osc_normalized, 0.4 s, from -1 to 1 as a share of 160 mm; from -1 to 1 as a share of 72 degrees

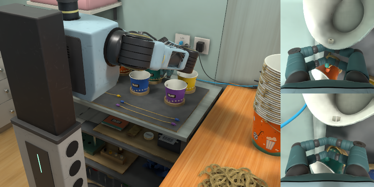R 664 -88 74, 53 1 -85, -84 -10 -53, 0, tips 19 -4 109, 19 6 110, -19 6 108, -19 -6 108. L 654 79 84, 55 6 -83, -82 -11 -56, 0, tips 19 3 109, 19 -7 110, -19 -7 109, -19 7 109. Base. Camera -578 -630 707, 75 44 -50, 51 -86 1

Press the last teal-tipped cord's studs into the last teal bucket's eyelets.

[0.001, -0.008, -0.001, 0.003, 0.001, 0.001, 0.67, 0.000, -0.113, 0.027, 0.000, 0.126, 0.044, 0.000, 0.114, 0.042, 0.000, -0.118, 0.042, 0.035, 0.080, 0.101, -0.095, -0.022, 0.086, 1.00, 0.000, 0.000, 0.000, 0.000, 0.000, 0.000, 0.000, 0.000, 0.000, 0.000, 0.000, 0.000, 0.000, 0.000, 0.000]
